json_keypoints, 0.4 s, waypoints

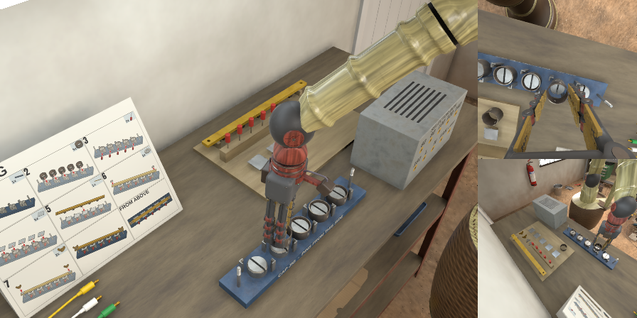R 377 453 947, 0 1 -100, -44 90 1, 48. Base. Camera -99 910 1740, 60 -44 -67, -59 -81 0
{"arm": {"points": [376.3, 451.4, 1066.5, 391.9, 422.2, 946.2, 361.8, 483.5, 946.9]}, "base": [0.0, 0.0, 0.000]}

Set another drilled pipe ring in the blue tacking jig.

{"arm": {"points": [376.3, 452.5, 1044.4, 390.5, 424.6, 924.2, 361.9, 481.5, 924.5]}, "base": [0.0, 0.1, 0.000]}
